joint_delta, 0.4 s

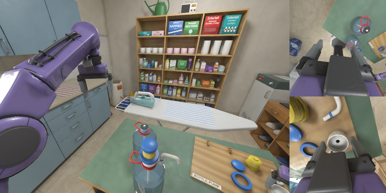R joints 118 117 67 98 -64 -115 72, 294 -642 55, 0 -1 -100, -78 -63 0, 82. L joints 137 -6 21 23 50 -150 77, 574 132 449, 0 0 -100, 0 -100 0, 94. Torso joints 713. Base. Camera 141 -12 640, 89 -11 -44, -12 -99 0

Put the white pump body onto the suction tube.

R500500501500501498501473 B500500500
